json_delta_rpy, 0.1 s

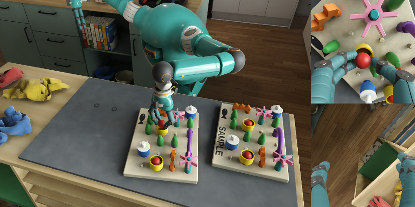R 364 -377 1057, 0 1 -100, 32 95 1, 126, tips 0 -75 146, 12 74 147, -12 74 147. L 493 447 947, -1 -2 -100, -8 100 -2, 24, tips 0 21 145, 12 -19 146, -12 -20 146. Base. Camera 983 977 1661, -50 -57 -65, -75 67 -2

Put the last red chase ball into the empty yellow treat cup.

{"left": {"position": {"x": 0.0, "y": 0.3, "z": -0.7}, "grip": 0.07}}
